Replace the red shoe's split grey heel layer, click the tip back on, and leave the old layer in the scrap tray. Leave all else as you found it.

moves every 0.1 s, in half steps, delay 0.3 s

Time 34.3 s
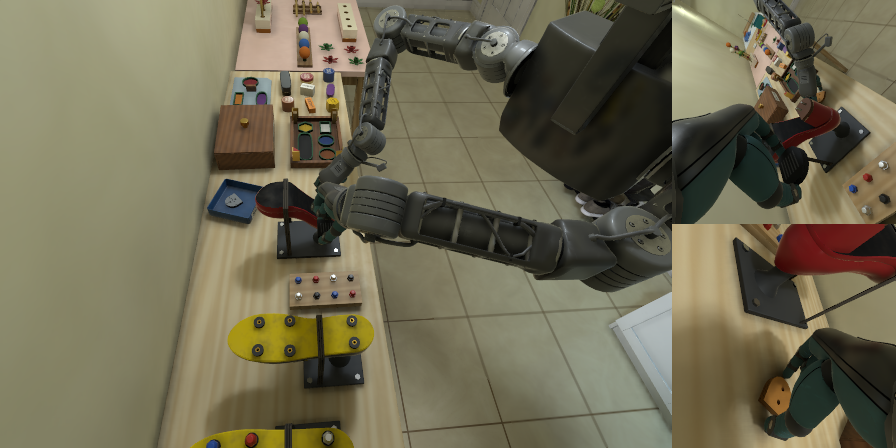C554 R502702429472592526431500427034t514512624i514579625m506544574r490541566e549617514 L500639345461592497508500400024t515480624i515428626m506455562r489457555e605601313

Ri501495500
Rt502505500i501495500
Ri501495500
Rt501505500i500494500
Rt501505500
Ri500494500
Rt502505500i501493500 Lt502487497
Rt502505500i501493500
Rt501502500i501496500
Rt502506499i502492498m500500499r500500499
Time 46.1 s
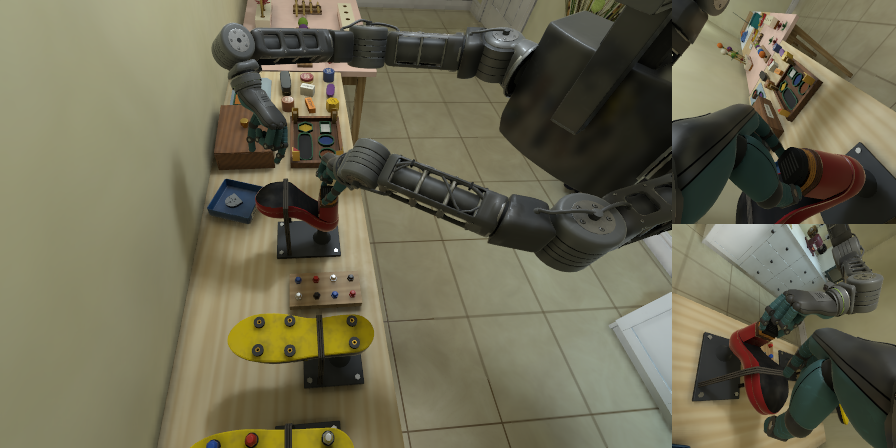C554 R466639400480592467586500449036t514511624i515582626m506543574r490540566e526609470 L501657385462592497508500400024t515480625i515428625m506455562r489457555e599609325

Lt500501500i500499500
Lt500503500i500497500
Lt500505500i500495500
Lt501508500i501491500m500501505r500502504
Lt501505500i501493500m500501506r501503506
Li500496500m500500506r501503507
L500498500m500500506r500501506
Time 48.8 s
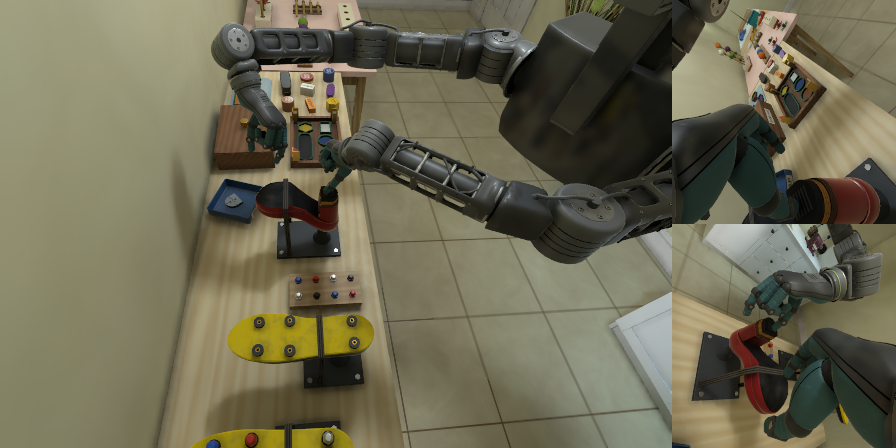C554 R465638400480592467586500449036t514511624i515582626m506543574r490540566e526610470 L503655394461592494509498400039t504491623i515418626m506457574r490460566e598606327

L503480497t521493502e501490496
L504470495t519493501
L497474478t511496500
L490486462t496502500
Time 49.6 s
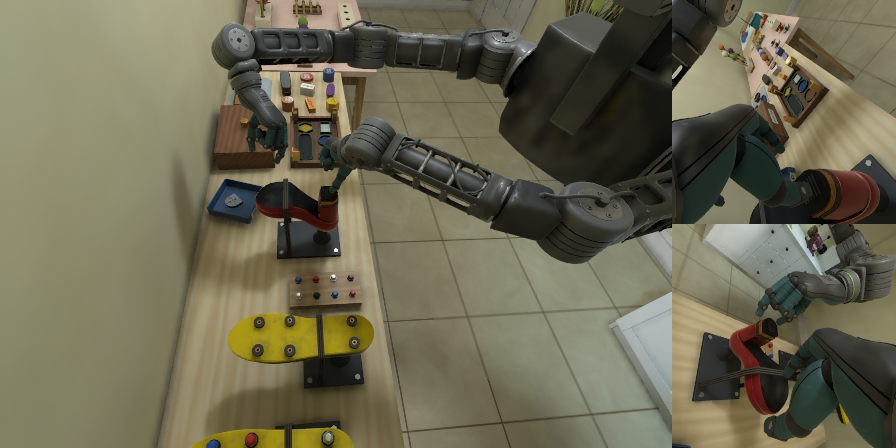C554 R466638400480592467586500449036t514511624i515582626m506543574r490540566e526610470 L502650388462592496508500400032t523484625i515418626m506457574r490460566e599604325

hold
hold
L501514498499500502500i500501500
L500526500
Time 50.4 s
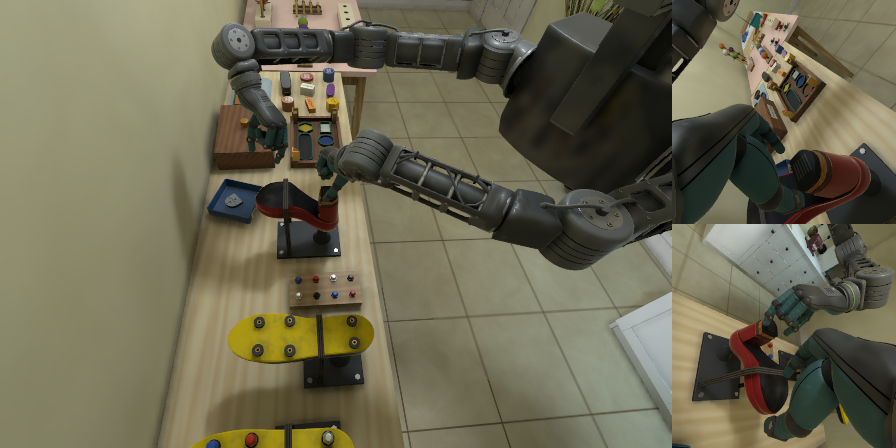C554 R466639400480592467586500449036t514511624i515582626m506543574r490540566e526610470 L501653385461592497508500400035t515487625i515419626m506457574r490460566e599607324

L500500500
Lt500496500i501505500
hold
Lt500496500i500505500
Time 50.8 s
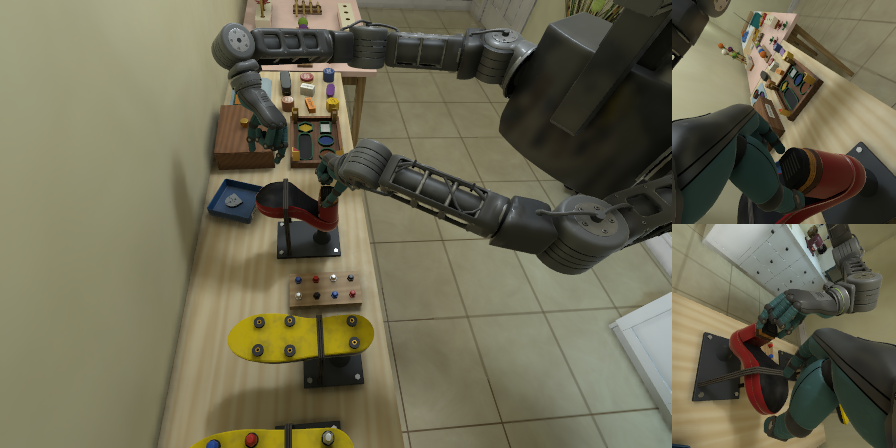C554 R466639400480592467586500449036t514511624i515582626m506543574r490540566e526610470 L501656385461592497508500400035t515487625i515419626m506457574r490460566e599609324

Lt500496500i500505500
Lt500495500i500505500
Li500506500
Lt500499500i500501500
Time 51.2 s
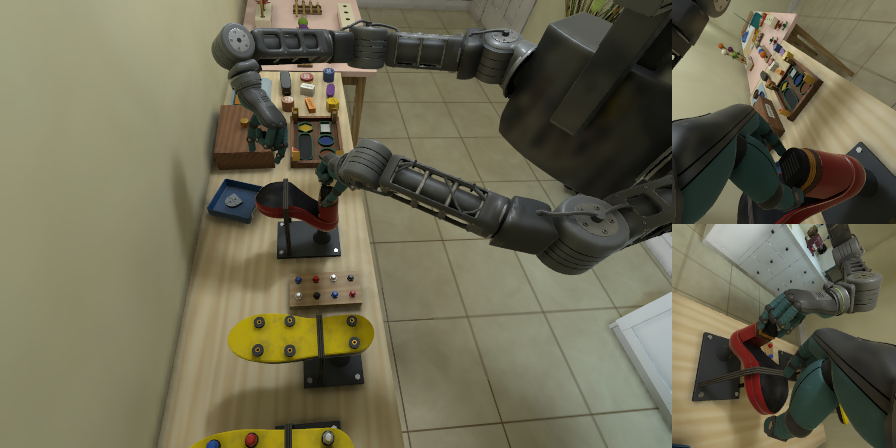C554 R466639400480592467586500449036t514511624i515582626m506543574r490540566e526610470 L501656385461592497508500400027t515483625i515425626m506457574r490460566e600609324

Lt500495499i500505499m500500499
Lt500492498i501508498m500500497r500500497
L500498500
L500496500t500492499i500509499m500500497r500500497
Lm500500497r500500497
L500496500m500500497
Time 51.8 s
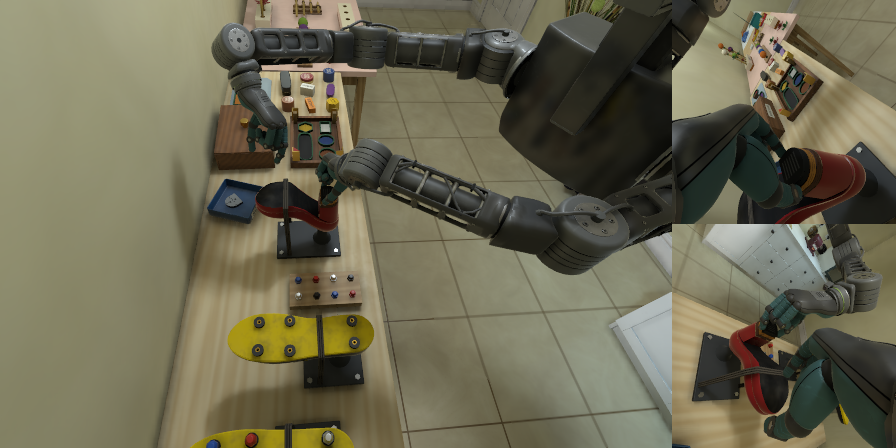C554 R466639400480592467586500449036t514511624i515582626m506543574r490540566e526610470 L501656385461592497508500400023t515480624i515427625m506457572r490460563e600609324

Li501509498m500500497r500500497
hold
Lm500500497r500499498
hold
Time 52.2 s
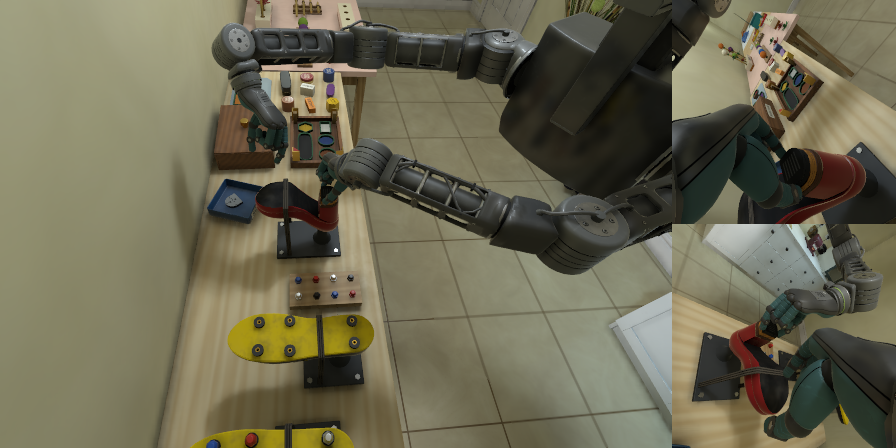C554 R466639400480592467586500449036t514511624i515582626m506543574r490540566e526610470 L501656385461592497508500400023t515481625i515428626m506456568r490460560e599609324

Lt500493499i501506499
L500500500t500498500i500502500m500500501
L500502500t500501500i500499500m500500502r500501501
Lt500503500i500497500
L500502500t500505500i500494500
Lt500510500i500490500m500500503r500500503
Lt500507500i500492500m500500505r500500505
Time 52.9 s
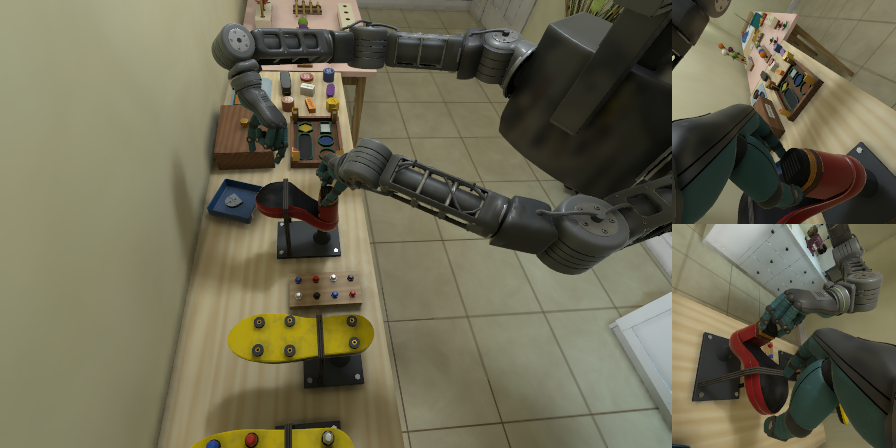C554 R466639400480592467586500449036t514511624i515582626m506543574r490540566e526610470 L501656385461592497508500400025t515482625i515427626m506457567r490459559e600609324

Lt500503500i500496500m500500505r500500505
Lm500500504r500500504
hold
L500498500
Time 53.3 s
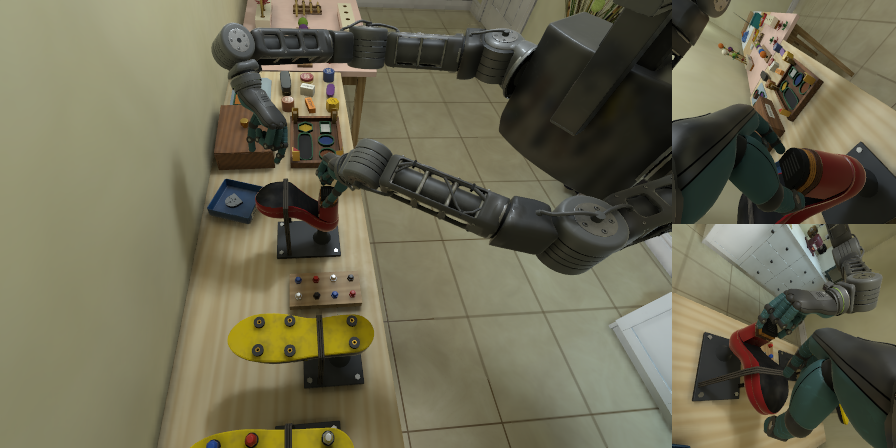C554 R466639400480592467586500449036t514511624i515582626m506543574r490540566e526610470 L501656385461592497508500400038t515490625i515417626m506457571r490460563e600609324

L500482500
L499466497
L500456483e501472492
L498456463
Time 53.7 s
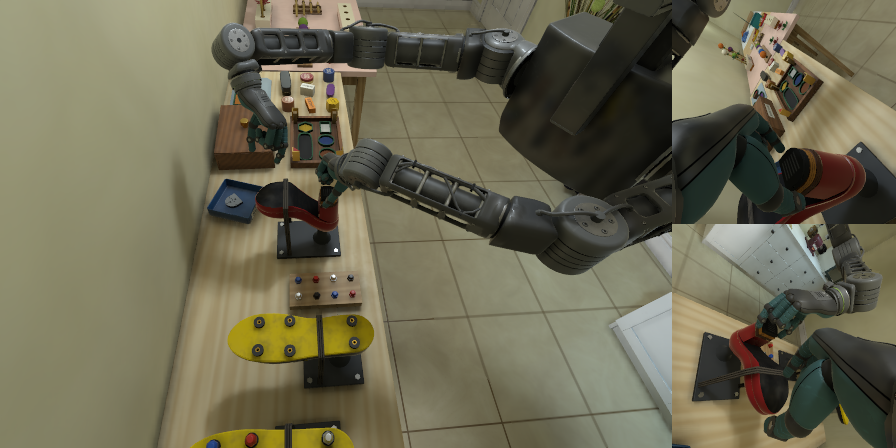C554 R466639400480592467586500449036t514511624i515582626m506543574r490540566e526610470 L501655385461592497508500400037t515489625i515417626m506457574r490460566e599608324

L498460435
L498470412
L498472399
L497476397
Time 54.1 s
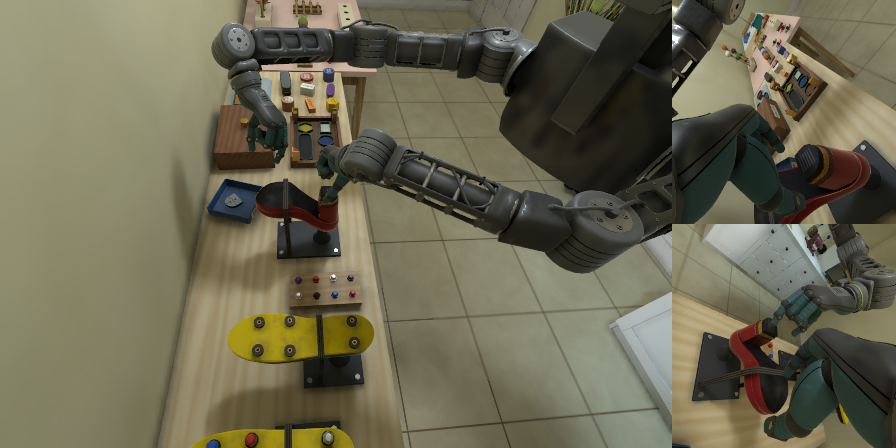C554 R466639400480592467586500449036t514511624i515582626m506543574r490540566e526609470 L501646378461592497508500400037t515489625i515417626m506457574r490460566e601604321

Re500498500 L496480401e513488477
L496482407
L497482427
L499488449
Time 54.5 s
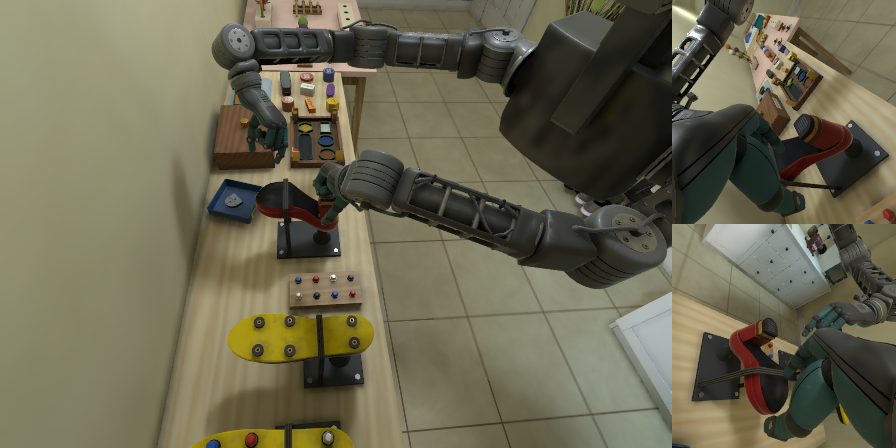C554 R466639400480592467586500449036t514511624i515582626m506543574r490540566e526609470 L500641357461592497508501400037t515489625i515417626m506457574r490460566e604603314

R500500500 L500494477
L499498491
L500500500498502499500
hold
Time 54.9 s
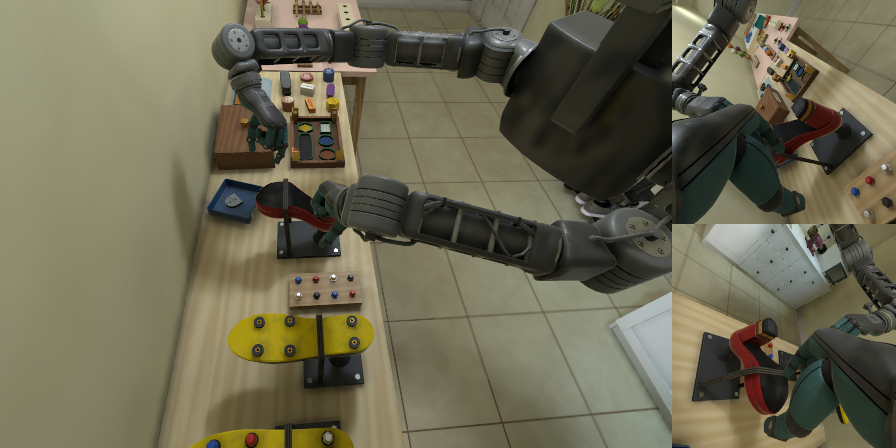C554 R466639400480592467586500449036t514511624i515582626m506543574r490540566e526609470 L500638345461592497508501400037t515489625i515417626m506457574r490460566e605602312

hold
hold
hold
hold
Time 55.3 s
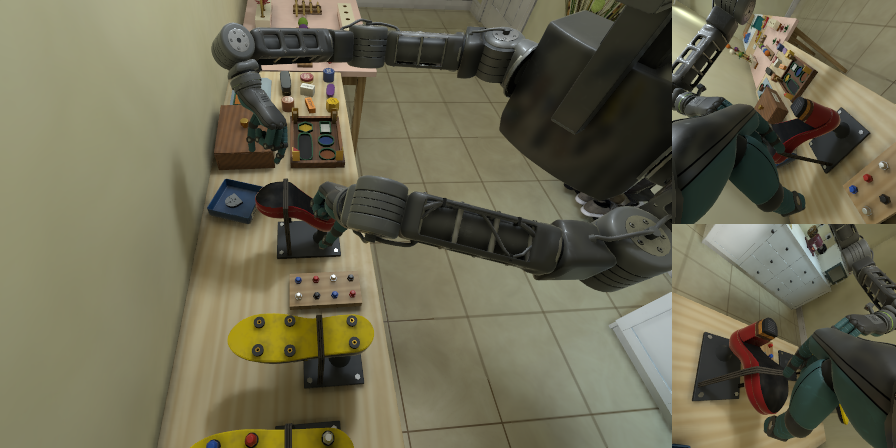C554 R466639400480592467586500449036t514511624i515582626m506543574r490540566e526609470 L500638345461592497507500400037t515489625i515417626m506457574r490460566e605601313

hold
hold
hold
hold
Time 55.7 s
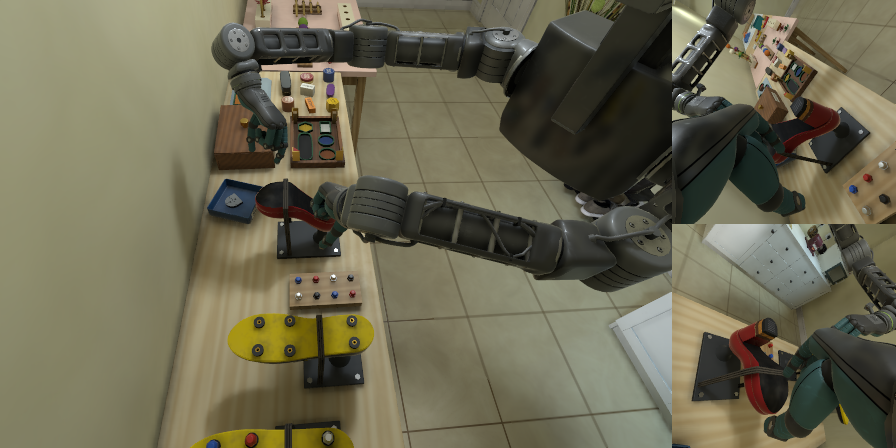C554 R466639400480592467586500449036t514511624i515582626m506543574r490540566e526609470 L500638345461592497507500400037t515489625i515417626m506457574r490460566e605601313

hold
hold
hold
hold
